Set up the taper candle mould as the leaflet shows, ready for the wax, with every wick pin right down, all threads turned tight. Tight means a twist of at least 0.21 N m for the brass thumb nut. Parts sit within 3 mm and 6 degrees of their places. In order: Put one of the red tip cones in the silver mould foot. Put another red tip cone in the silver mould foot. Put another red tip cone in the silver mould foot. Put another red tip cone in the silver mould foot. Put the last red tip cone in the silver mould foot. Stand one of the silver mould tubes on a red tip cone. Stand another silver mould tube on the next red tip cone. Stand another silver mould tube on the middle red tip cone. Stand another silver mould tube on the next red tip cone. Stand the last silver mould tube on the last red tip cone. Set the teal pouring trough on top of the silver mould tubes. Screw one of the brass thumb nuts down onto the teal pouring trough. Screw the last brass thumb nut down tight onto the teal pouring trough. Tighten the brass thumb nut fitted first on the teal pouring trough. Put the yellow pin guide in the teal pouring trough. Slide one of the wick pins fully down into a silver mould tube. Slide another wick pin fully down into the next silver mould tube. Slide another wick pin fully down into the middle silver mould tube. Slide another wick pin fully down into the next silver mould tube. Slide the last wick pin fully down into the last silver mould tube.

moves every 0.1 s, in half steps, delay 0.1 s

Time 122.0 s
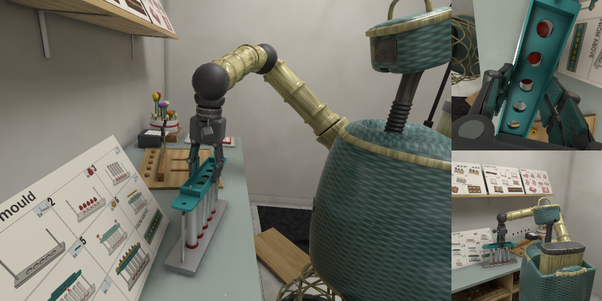C520 R492570399500600500404500527050e537495510

R500514500
R500514500
R500514500
R500512500
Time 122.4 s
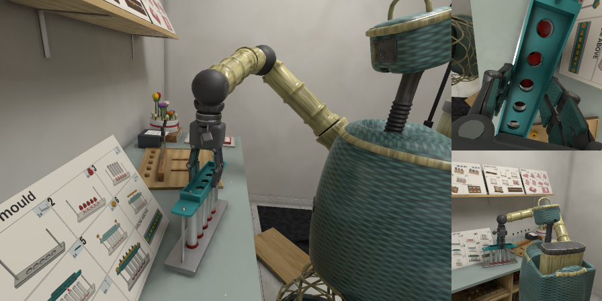C520 R492573399500600500404500527050e536496510

R500510500
R500510500
R500512500
hold
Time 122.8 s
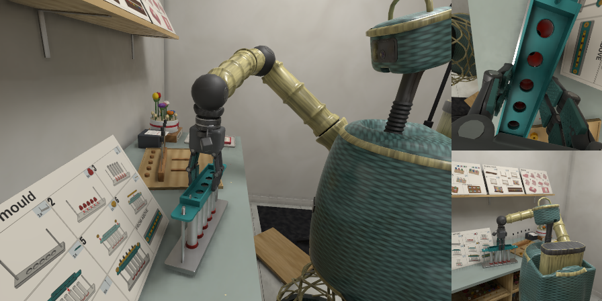C520 R492575399500600500404500527050e535497510

hold
R500502500
hold
R500502500500500500514
hold
R500500500
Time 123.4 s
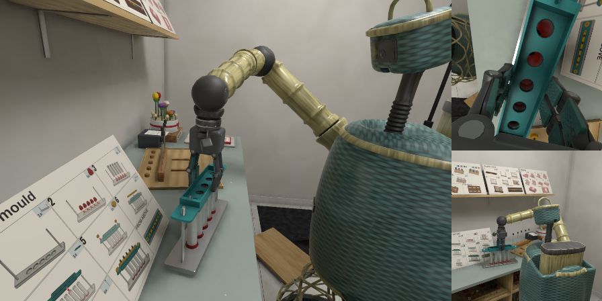C520 R492576399500600500404500527056e535497510

hold
hold
hold
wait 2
R500470500
